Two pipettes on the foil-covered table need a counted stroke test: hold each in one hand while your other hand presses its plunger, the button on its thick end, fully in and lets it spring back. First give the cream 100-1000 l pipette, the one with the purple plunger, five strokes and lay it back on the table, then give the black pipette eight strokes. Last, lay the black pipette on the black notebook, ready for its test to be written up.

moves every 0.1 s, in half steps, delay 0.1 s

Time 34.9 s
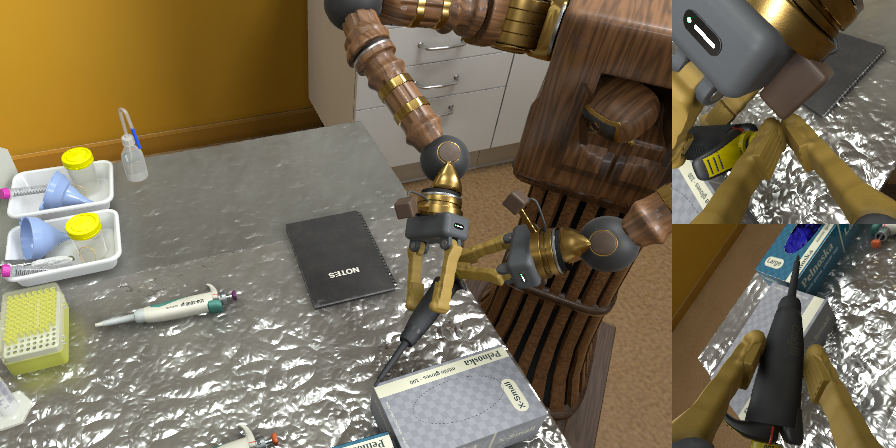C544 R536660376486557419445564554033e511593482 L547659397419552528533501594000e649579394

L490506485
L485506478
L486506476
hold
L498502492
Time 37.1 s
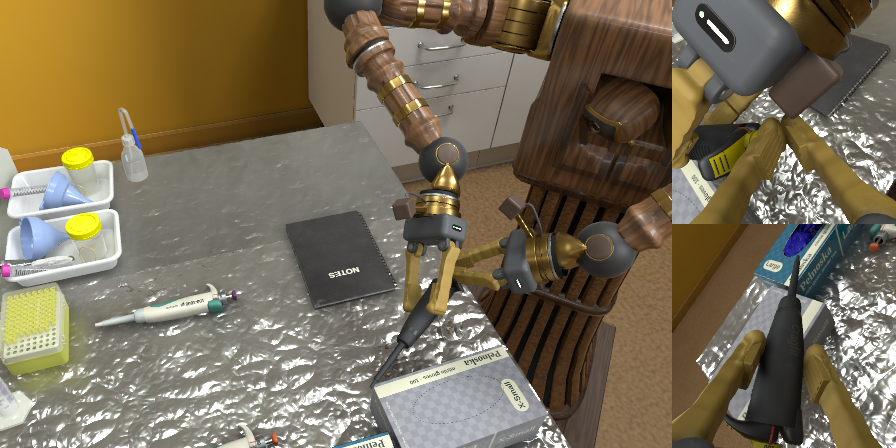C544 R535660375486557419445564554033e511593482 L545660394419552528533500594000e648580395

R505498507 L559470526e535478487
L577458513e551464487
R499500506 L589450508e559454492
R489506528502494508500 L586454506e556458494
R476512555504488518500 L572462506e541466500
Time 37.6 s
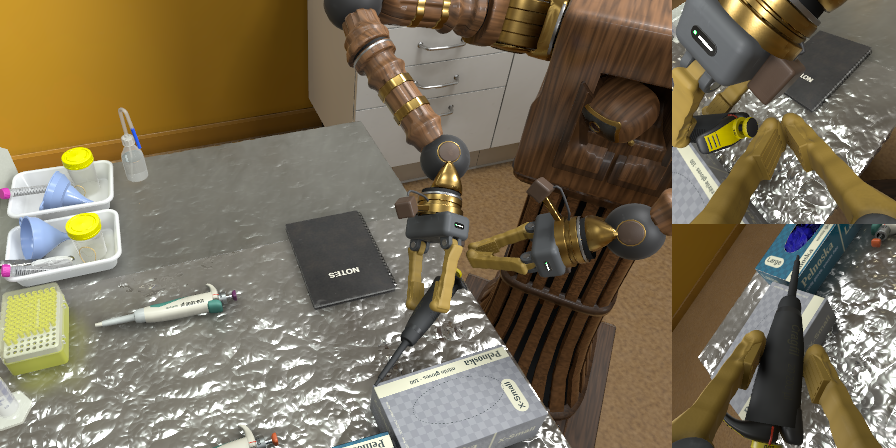C544 R536660376486557419445564554033e511593483 L557654397419552527533501595000e661572391

R461522588505482528500 L547476505
R449528613506476535500
R441532627507474541500
R439534635508472543500
R438536637509472546500 L503500506
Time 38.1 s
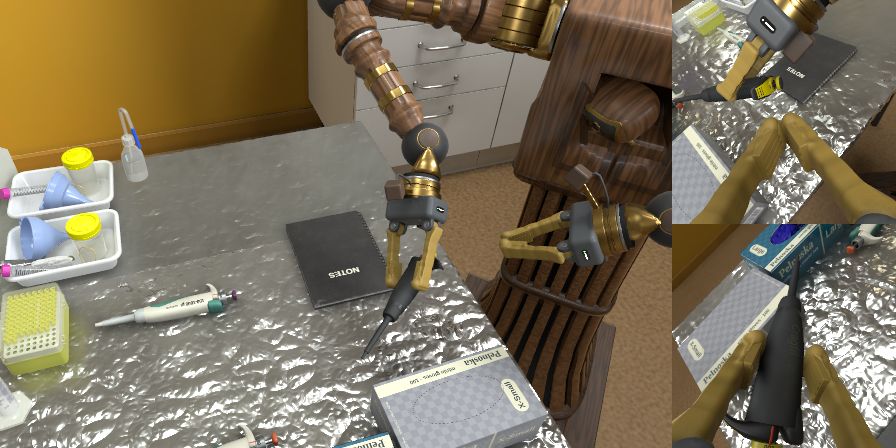C544 R529664391486557419429552549033e507595497 L564650397419552528533501595000e666569391

R439534635510472544500
R449526618508478539500
R458518598506482531500
R466512579505488523500
R466484554501484530500e511496542
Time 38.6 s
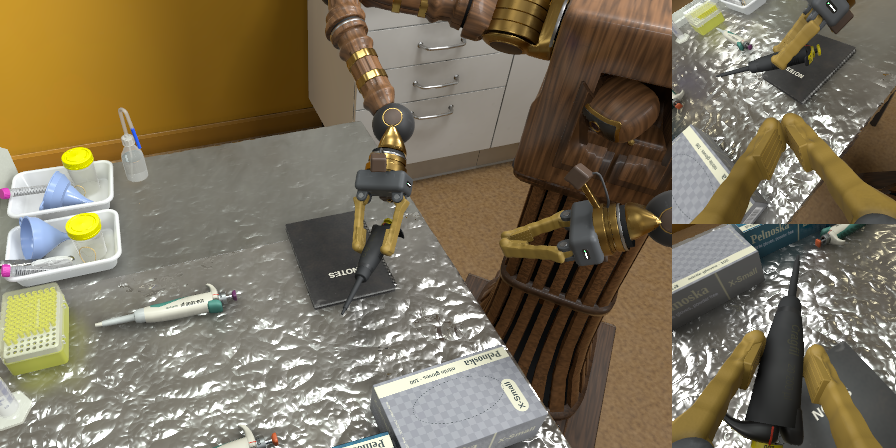C544 R518671415484557419411526536033e508606529 L565650397419552528533501594000e666568391

R477520567507496516500e517560557
R495526559506488510500e526600565
R486518559503492506500e530598567
R480502557501490510500e529560555
R475492554499492513500e520514538
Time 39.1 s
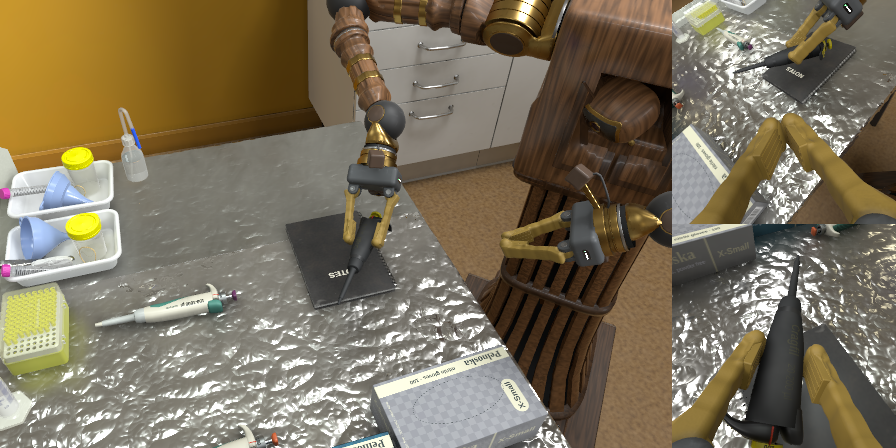C544 R515675423484558420406517531033e515624544 L564650397419552528533500594000e666568391

R479496546501492514500
R481502540500492512500
R483504539500492512500
R483508539501492510500
R480526548502492513500
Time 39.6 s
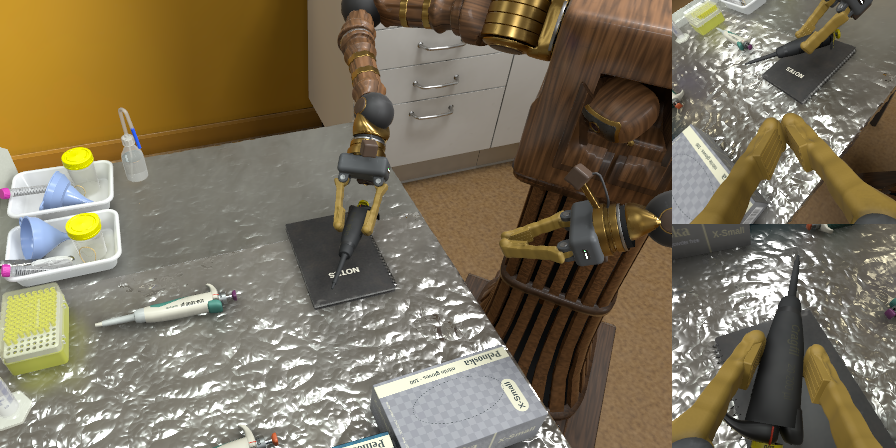C544 R511675431483557420404509526033e521626553 L565650397419552528533501594000e666568391

R475550557503490515500
R477566554
R485572544
R492562527
R498546517
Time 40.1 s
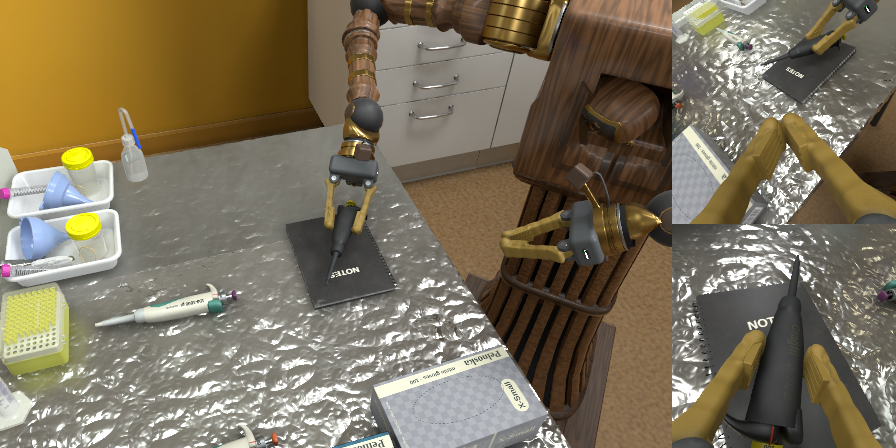C544 R507686439483557420402501522033e525629557 L565650397419552528533501594000e666569391

hold
R503510506
hold
hold
hold
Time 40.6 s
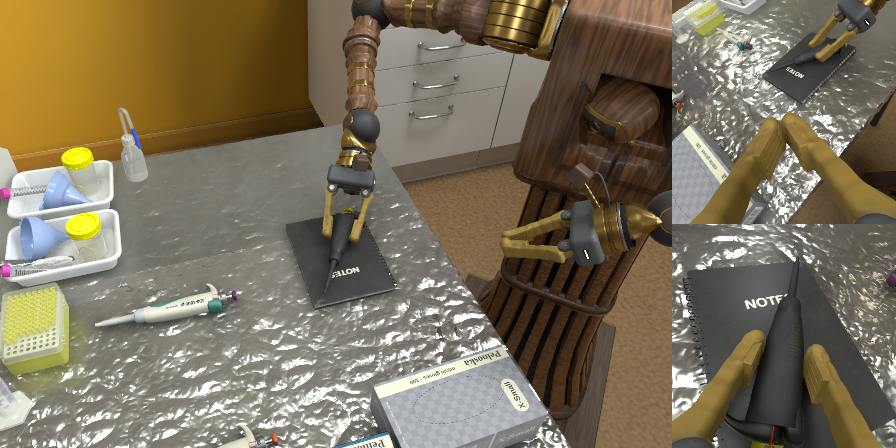C544 R506690440483557419402501522033e525630557 L565650397419552528533501594000e666569391

hold
R502500505500500500531
hold
hold
hold
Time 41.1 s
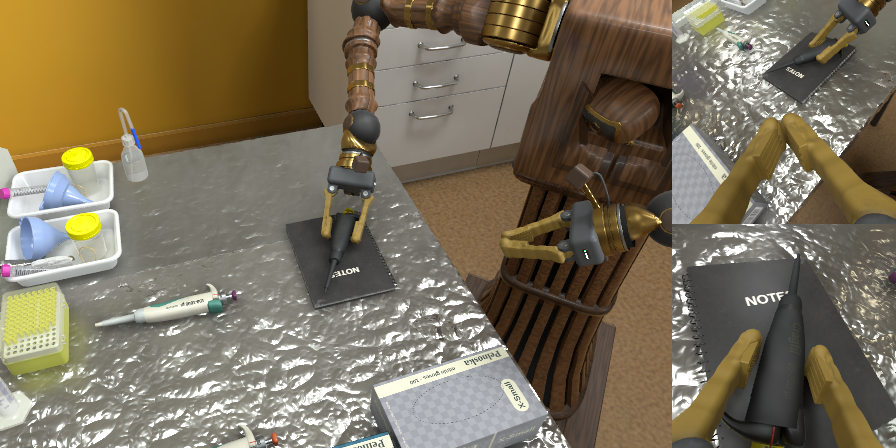C544 R506691440482557420402500522056e525630557 L564650397419552528533501594000e666569391

hold
hold
R503492504
R502472508
R504446514500500500509 L502500505500500500540
R505414523 L502500505500500500540
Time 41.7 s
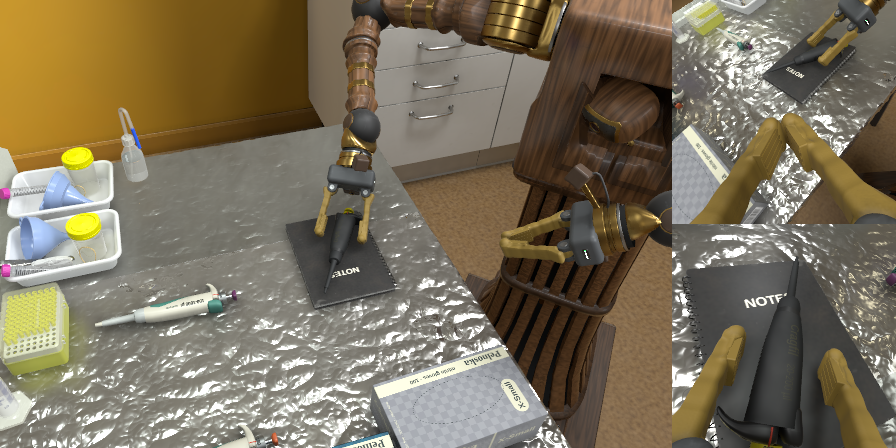C544 R506688440482557420402500522064e525629558 L564650397419552528533500594000e666568391

R509390533498500499527 L503500504499500502540
R510376544 L503500504499498502540
R511372550500498500514 L503500504499498502540
R511388550e525458530 L502500505500498500540
R511408542500498500500 L502500505500500500532
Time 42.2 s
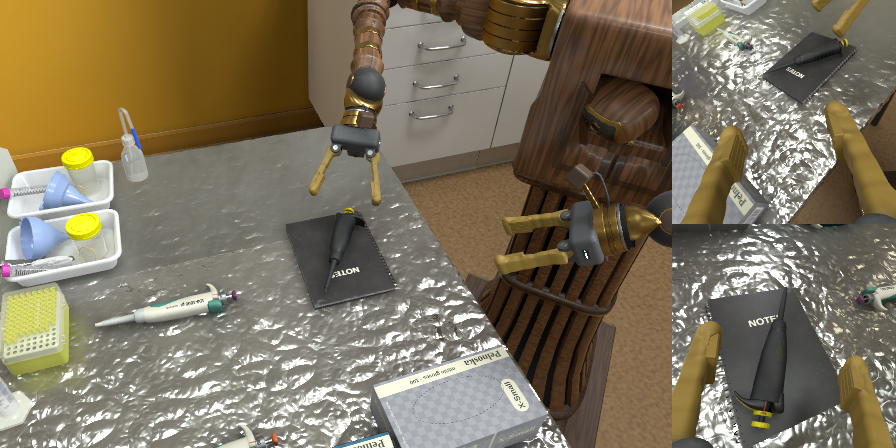C544 R508667447482557420402500522100e533618567 L564650397419552528533501594089e666569391

R507440529
R504466518
hold
hold
hold
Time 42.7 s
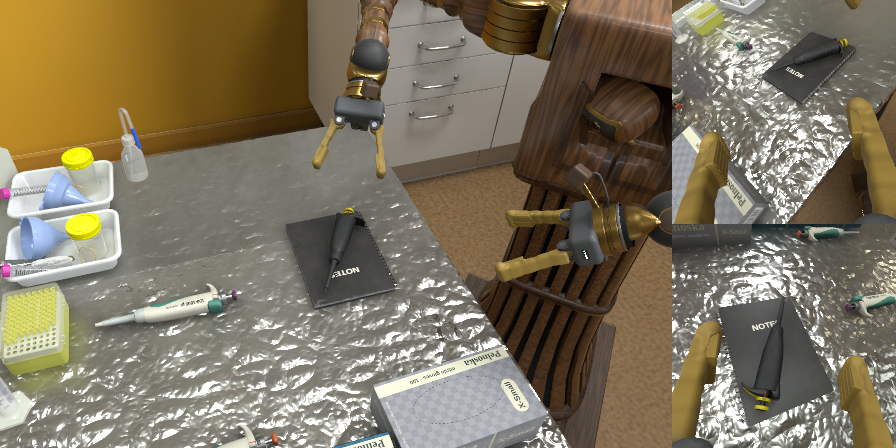C544 R509659451483557420402500521100e537616571 L564650397419552528533501594100e666568391

hold
hold
hold
R497498505
R496498507
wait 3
R500498504
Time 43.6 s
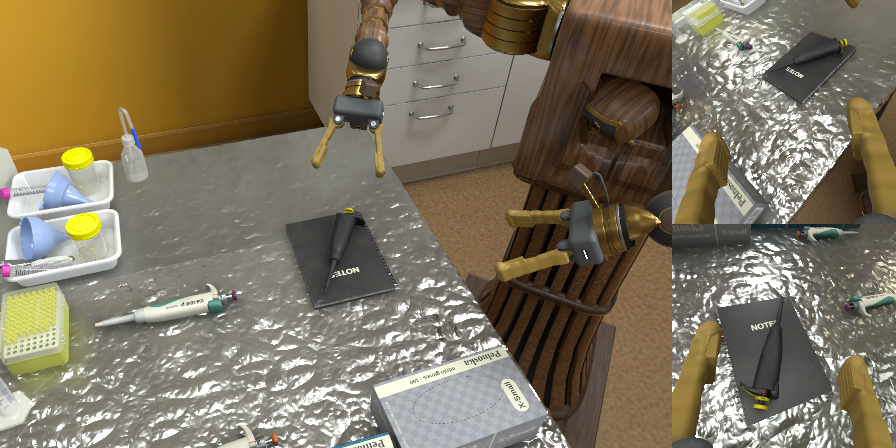C544 R509659451483557420402500521100e537616571 L564650397419552528533501594100e666568391

hold
hold
hold
hold
hold
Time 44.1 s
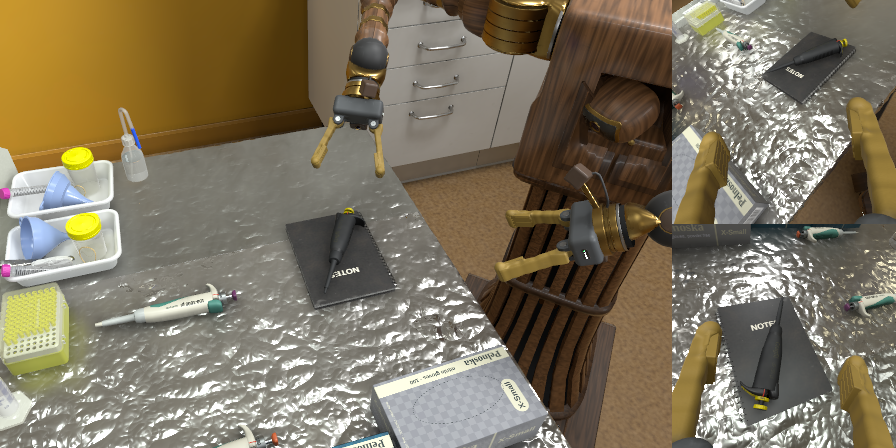C544 R509659451483557420402500521100e537616571 L564650397419552528533501594100e666568391

hold
hold
hold
hold
hold
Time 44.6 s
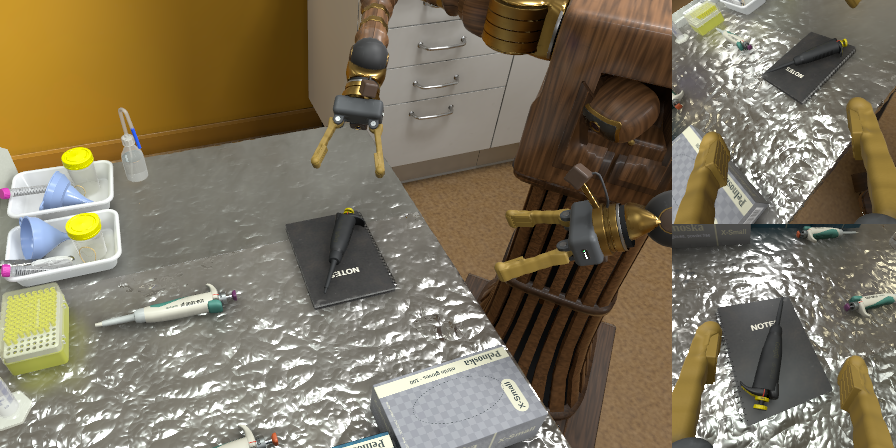C544 R509659451483557420402500521100e537616571 L564650397419552528533501594100e666568391

done
